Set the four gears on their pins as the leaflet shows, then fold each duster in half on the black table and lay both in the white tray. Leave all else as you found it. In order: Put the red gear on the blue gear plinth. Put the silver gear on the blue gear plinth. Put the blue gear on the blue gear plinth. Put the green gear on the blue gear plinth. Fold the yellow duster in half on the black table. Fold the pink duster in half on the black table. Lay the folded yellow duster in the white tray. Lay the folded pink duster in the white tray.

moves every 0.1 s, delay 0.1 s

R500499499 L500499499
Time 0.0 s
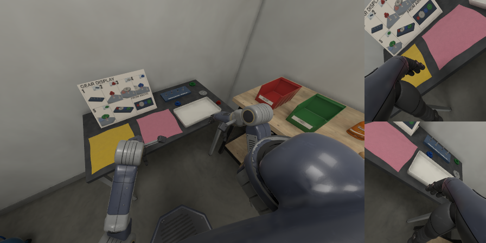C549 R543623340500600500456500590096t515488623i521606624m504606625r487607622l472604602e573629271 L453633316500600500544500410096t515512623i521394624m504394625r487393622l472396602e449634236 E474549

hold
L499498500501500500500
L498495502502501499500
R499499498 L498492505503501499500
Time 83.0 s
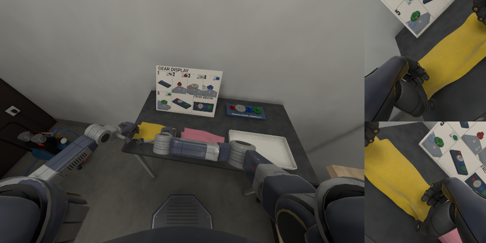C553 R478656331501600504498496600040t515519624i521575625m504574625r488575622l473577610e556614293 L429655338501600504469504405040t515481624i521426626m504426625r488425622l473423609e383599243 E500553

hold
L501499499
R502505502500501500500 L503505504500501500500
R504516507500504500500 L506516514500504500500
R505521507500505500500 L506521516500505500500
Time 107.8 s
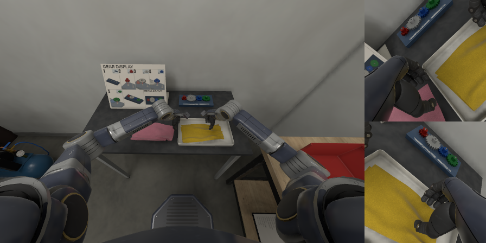C553 R534649353495599489488510599040t515520624i521574626m504574625r487575622l472577609e597607279 L485649352504599489477490403040t515480624i521426625m504426625r487425621l472423609e410602291 E500553

R451502486503500499500 L452502490503500501500e468504467
R451501487503500499500 L452502490503500501500e470503465
R451501487504500499500 L451501490504500501500e472501464
R451502487504501499500 L451501490504500501500e474499463
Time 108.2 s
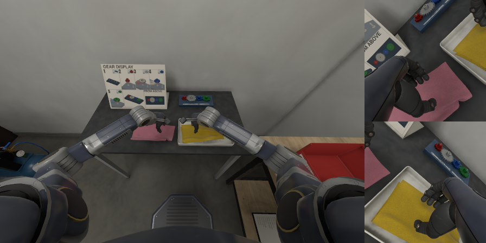C553 R512650348496600494489505599040t515520624i521574626m504574625r487575622l472577609e586609287 L463650349503600495478495403040t515480624i521426625m504426625r487425621l472423609e396603274 E500553

R452501487504501499500 L452501490503500501500e477496463
R452501487503500499500 L452501491503501501500
R452501487503500499500e462497518 L452501491503501501500
R455501488503500499500e462495516 L455501491503500501500
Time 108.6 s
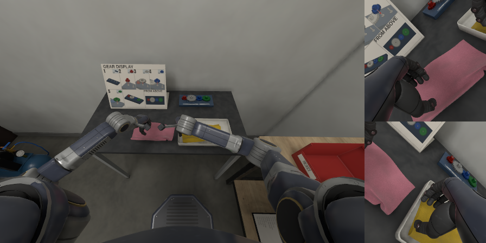C553 R491651342498600499490501599040t515520624i521574626m504574625r487575622l472577609e570609295 L442651345502600500477500403040t515480624i521426625m504426625r487425621l472423609e387601257 E500553

R461502490504500499500e465496512 L461503491503500501500
R473508492503500499500 L473508494502500501500
R484513494502500499500 L485513496502500501500
R494510497 L494510498
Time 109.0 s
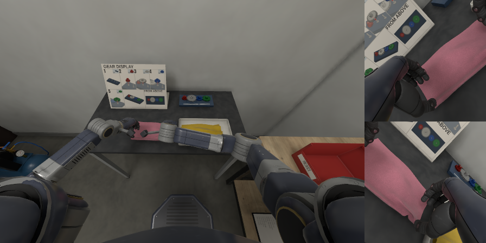C553 R478654339501600503490497599040t515520624i521574626m504574625r487575622l472577609e558609298 L429654343501600504477504403040t515480624i521426625m504426625r487425621l472423609e384600247 E500553

hold
hold
hold
hold
hold
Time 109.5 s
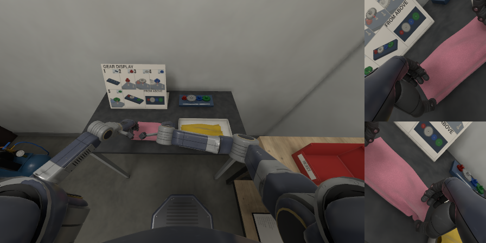C553 R477655339501600504490496599040t515520624i521574626m504574625r487575622l472577609e558609298 L428655343500600504477504403040t515480624i521426625m504426625r487425621l472423609e384601246 E500553

L502499499
R502499500
hold
hold
hold
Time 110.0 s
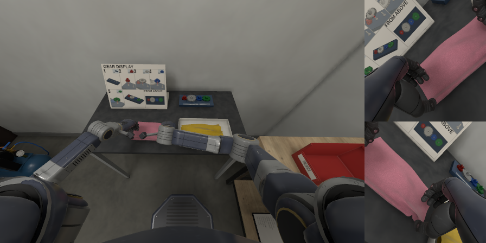C553 R477655339501600504490496599040t515520624i521574626m504574625r487575622l472577609e558609298 L429655343500600504477504403040t515480624i521426625m504426625r487425621l472423609e384601246 E500553

R501511500 L501510498499500500500
R500522500 L500521498
R500521500 L500521499499500500500
R500514499 L500514499
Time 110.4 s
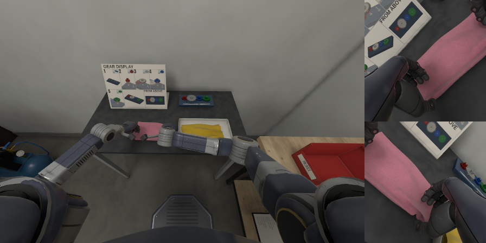C553 R477662340501600504490497599040t515520624i521574626m504574625r487575622l472577609e557611296 L428662342501600502477503403040t515480624i521426625m504426625r487425621l472423609e386603246 E500553

R501508499 L501508499
R501505499 L501504499
R501503499 L501502499
R501502499e501498502 L501502499
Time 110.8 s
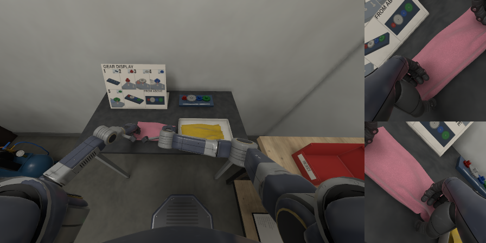C553 R477665340501600504490496599040t515520624i521574626m504574625r487575622l472577609e557612295 L428665342501600502477502403040t515480624i521426625m504426625r487425621l472423609e387604246 E500553

R501501499
hold
hold
R501500501t500505500i500494500m500495500r500494500l500495500 L501500501t500495500i500505500m500505500r500505500l500505500
R501500502 L501500502
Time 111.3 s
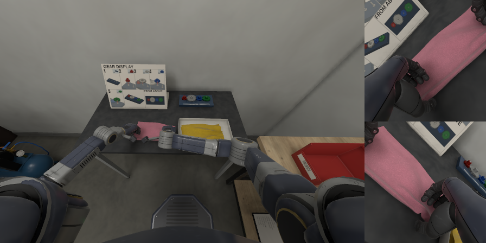C553 R477665340501600504490496599040t515520624i521574626m504574625r487575622l472577609e557612296 L428665343501600503477503403040t515480624i521426625m504426625r487425621l472423609e387604247 E500553

R501500503i500494500m500495500r500494500l500495500 L501500503i500505500m500505500r500505500l500505500
R501500503t500505500i500494500m500495500r500494500l500495500 L500500502t500496500i500505500m500505500r500505500l500505500
R501500503i500494500m500495500r500494500l500495500 L500500502i500505500m500504500r500505500l500505500
R501500503t500505500i500493500m500495500r500494500l500495500 L500500503t500497500i500505500m500505500r500505500l500505500e499497506
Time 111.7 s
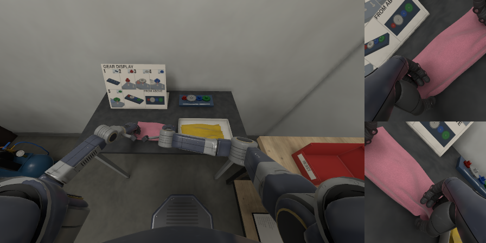C553 R477665342501600504490496599028t515524625i521567626m504567625r487566622l472570609e557611296 L428665344501600502477503403028t515475624i521432625m504432625r487433621l472431609e387604248 E500553

R501500503t500505500i500493500m500495500r500494500l500495500 L500500503t500497500i500506500m500505500r500505500l500505500
R501500503t500505500i500493499m500495500r500494500l500495500 L501500503t500496500i500505500m500504500r500505500l500506500
R502500502t500505500i500492499m500495500r500494500l501495500 L501500503t500496500i500505500m500504500r500505500l500506500
R502500502t500505500i500493499m500495500r500494500l501495500 L500500502t500496500i500505500m500504500r500505500l500506500
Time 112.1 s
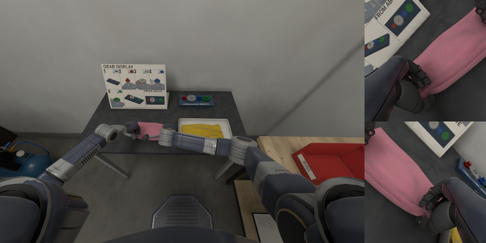C553 R477665343500600504490496599015t515530625i521559626m504561625r487559622l472563609e557611296 L429665346501600502476503403018t515471624i521439625m504438625r487439622l472437609e387604250 E500553

R501500503t500506500i500494500m500495500r500494500l500495500 L500500502t500496500i500505500m500504500r500505500l501506500
R501500503t500506500i499494500m500495500r500494500l500495500 L500500503t500496500i500506500m500504500r500505500l501506500
R501500503t500506500i499494500m500495500r500494499l500495500 L500500503t499495500i500506500m500504500r500505500l500506500
R501500503t500508499i500493498m500495500r500495499l500495500 L501500503t499495500i500506500m500504501r500505500l500506500
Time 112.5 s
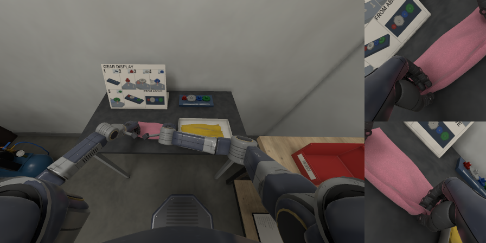C553 R477665345501600504490496599006t515533625i521553626m504555626r487551622l472557609e556610297 L429665347501600502477503403008t516467624i521445626m504444625r487445622l473445609e387603252 E500553

R501500504t500505499m500494500l500495500 L501500503t499494500i500506499m500504501r500505500l500505500
R502500504m500494499l500495500 L500501503t500493499i500506498m500505500r500505500
R502500504t500510498i499497499m500498499l500496500 L500501503t500497499m500506499r500504500
R501501504t501516496i499495498m500499498 L501501503t500494498i500502499m500502499
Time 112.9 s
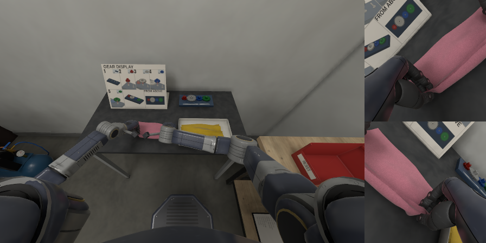C553 R477665346501600504489497599004t515532626i522550626m504550626r487547621l472551609e556610297 L429665349501600502477502403003t516466626i522450626m504448626r487451622l472451610e387603253 E500553

Rt501520494i498493497m501498498 L501501502t500490497i499504499
R501500501t501520494i499491497 Lt500485496i499506498m500501499
Lt501483495i499508497m500503498
Rm500496498
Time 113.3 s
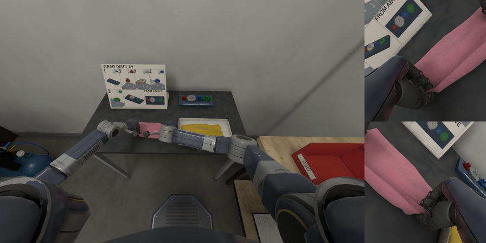C553 R477665347501600504490497599002t515535626i522552626m504552626r487547621l472549609e556610298 L429665350501600502477502403002t516466625i521450626m504449625r487453622l472451609e387603254 E500553

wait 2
L501500500
R501499500 L501499500
R501493501501500501500 L501493502501500500500
R500485503502500501500 L501485505502500500500
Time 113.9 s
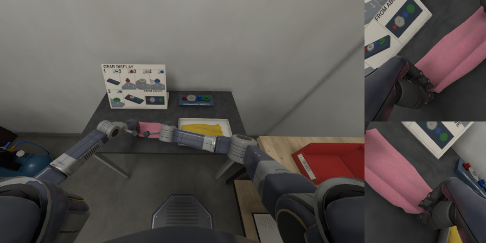C553 R477664347500600504490496599002t515535626i522550626m504552626r487547621l472549609e557610297 L429664350501600503477503403002t516465625i522449626m503449625r487453622l472451609e387603254 E500553

R500477506503500500500i498492497m500495498e501491508 L502477507503500500500m501503499
R501472509503500500500e500488510 L503472510504500500500
R502472510503500500500e500488509 L503471512505500500500
R501475511503500500500 L503475512504500500500
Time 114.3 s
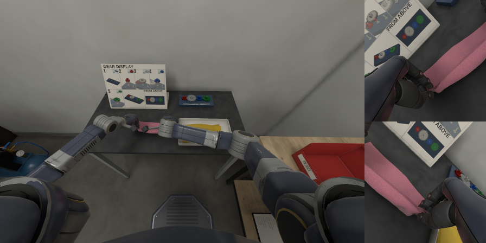C553 R478653351500600508490492599002t514535626i521551626m503552626r487547621l472549609e557605301 L429653355501600508477508403002t516465625i522449626m504448626r487453622l472451609e386600256 E500553

R501485507 L502485507
R500495501
hold
hold
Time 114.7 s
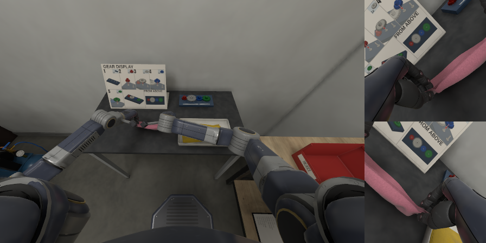C553 R477649353500600510490490599002t514535626i521551626m503552626r487547621l472549609e557604302 L430649357501600510477510403002t516465625i522449626m504448626r487453622l472451609e385599257 E500553

hold
hold
hold
R504485503501499500500 L503485503501500500500
R506469507502499500500 L505469507502499500500e495487511
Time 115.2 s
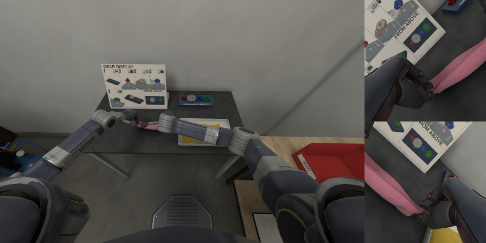C553 R478647354500599510489490599002t514535626i521551626m503552626r487547621l472549609e557603302 L430647357501599510477510403002t516465625i522449626m504448626r487453622l472451609e385598258 E500553

R507458511502500500500 L507458509502499500500e494481516
R510454512502499500500 L510453510503499500500e496480519
R520458512503499500500 L520458511503499500500
R532468511503499499500 L532468510503500500500
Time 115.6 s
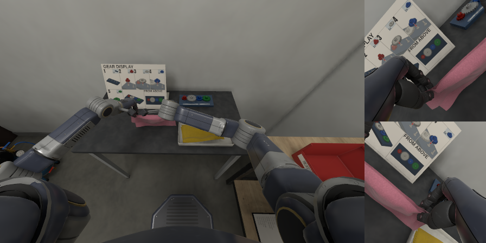C553 R483628360500599514488486598002t514535626i521551626m503552626r487547621l472549609e562596306 L435628362501599514478514403002t516465625i522449626m504448626r487453622l472451609e384590266 E500553

R544483510503499500500e536497494 L543482508503500500500
R551495508503500500500e543503487 L551495506503499500500
R553501506503499500500e542507481 L554501505503499500500
R553502507503499500500e540508477 L553501505503499500500
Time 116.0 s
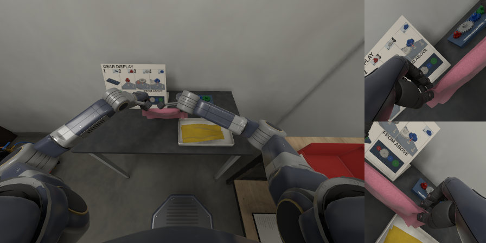C553 R503624364500598519487481597002t514535626i521551626m503552626r487547621l472549609e579597301 L456624366501598518479518404002t516465625i522449626m504448626r487453622l472451609e391591279 E500553

R552501507502499500500e538506475 L552500506503499500500
R552501506502499500500e535505473 L552500505503499500500
R552501506503500499500e532504471 L552501505503499500500
R552501506502500500500e529502471 L552501505503499500500
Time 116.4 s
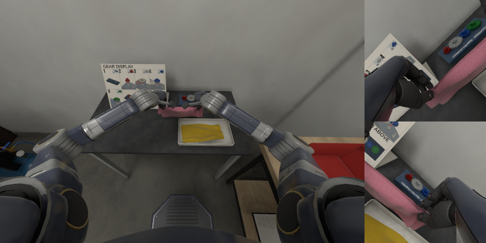C553 R527625367501597523486478596002t514535626i521551626m503552626r487547621l472549609e595600288 L479625369501597522481522404002t516465625i522449626m504448626r487453622l472451609e405593293 E500553

R552501507502499500500e527500472 L552501505503500500500
R552502507503499500500e525499472 L551501505503500500500
R551504507 L550504505503499500500
R546510505 L546510503501499500500e541498516
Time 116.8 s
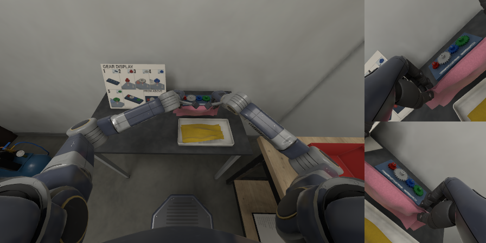C553 R549626371500597526485474596002t514535626i521551626m503552626r487547621l472549609e605599276 L501626372500597526482526405002t516465625i522449626m504448626r487453622l472451609e423593304 E500553

R529524500494500500500 L529524498494500500500e528501508
R510535493487499500500 L510535493487500500500e515506501
R500532485484499499500 L499534486484500500500e507507498
R497524479482500499500 L497525479483500499500
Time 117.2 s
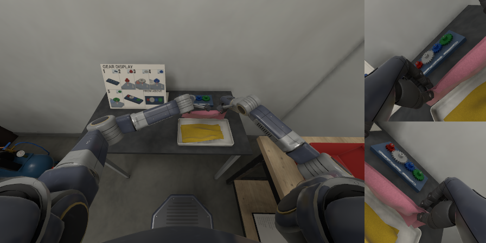C553 R557639368500599510484490598002t514535626i521551626m503552626r487547621l472549609e607599273 L509639369499600510482509402002t516465625i522449626m504448626r487453622l472451609e431594306 E500553

R498521475482501500500 L498521475482500500500
R500522473482500500500 L499522473482500500500
R500523473483500500500 L499523473483500500500
R499523475484500500500e498499504 L499523474484500500500
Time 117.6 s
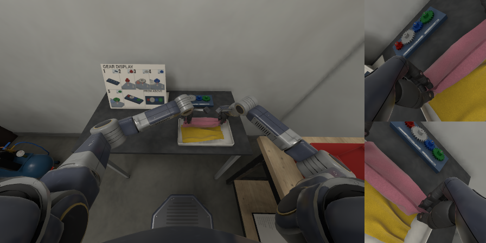C553 R557649356500599483485517597002t514535626i521551626m503552626r487547621l472549609e606599275 L509649357500599483482483403001t516465625i522449626m504448626r487453622l472451609e433598304 E500553

R498522477486500500500e498500503 L499522477487500500500
R499518482490500500500 L499518481490500500500
R499510489495500500500 L498510489
R499502495498500500500 L499502496498500500500
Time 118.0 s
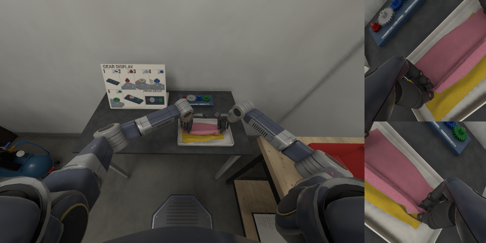C553 R557657348499595468484531594001t514535626i521551626m503552626r487547621l472549609e606599274 L509657349500595468482469407001t516465625i522449626m504448626r487453622l472451609e434601302 E500553

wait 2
R500499500
hold
L498499499
L497499499
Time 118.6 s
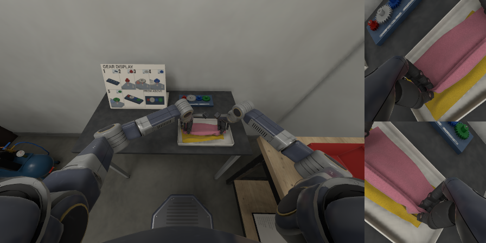C553 R557657348499595467484532593001t514535626i521551626m503552626r487547621l472549609e606599275 L509657348500595467482468407001t516465625i522449626m504448626r487453622l472451609e434601302 E500553

hold
L499500499
hold
hold
hold
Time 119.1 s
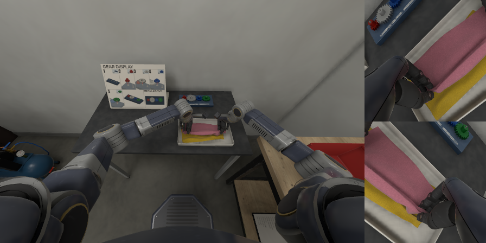C553 R557657348499595468484532593001t514535626i521551626m503552626r487547621l472549609e606599275 L509657348500595467482468407001t516465625i522449626m504448626r487453622l472451609e434601302 E500553

R500500498t502515495i499495498m501498498r500503501l500503500 L498501498t500488496i499505498m500501498r500497500l499498500
R500502496t501503498i500506501m500507500r499512502l498511501 L498502496t500499498i499494500m500492499r500492500l498490501
R500503494t501491499i500517501m500514500r500523502l499521500 L498502494t499510500i499483501m500486500r499481501l499479501
R500503492t501487499i500519501m500514499r500516500l500518500 L498502493t500514500i499482500m500485500r500478501l501479500e497500500
R499502490t500486500i500518499m500513500r501508498 L499502491i500485499m500488500r500485500l502486499
